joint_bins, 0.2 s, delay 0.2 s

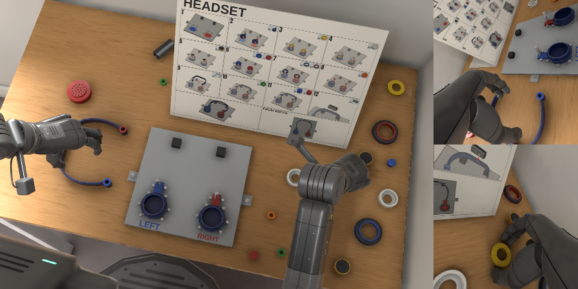R joints 6 17 4 106 -8 -84 43, 436 -381 15, 0 0 -100, 71 -70 0, 51, tips 15 14 124, 24 80 125, 6 80 125, -10 40 66, -22 39 60. L joints 17 55 -33 131 53 -65 3, 338 170 102, 0 0 -100, -65 76 0, 61, tips 15 -9 125, 24 -85 126, 6 -84 126, -10 -40 66, -21 -39 60. Torso joints 303. Base. Camera 55 -177 1083, 35 7 -93, 21 -98 1

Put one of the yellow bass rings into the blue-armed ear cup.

128 128 128 128 128 128 128 108 128 130 128 128 126 128 128 126 128 128 128 128 128 128 128 128 128 128 128 128 128 128 162 128 128 128 128 128 128 128 128 128 128 128 128 128 128 128 128 128 128 128
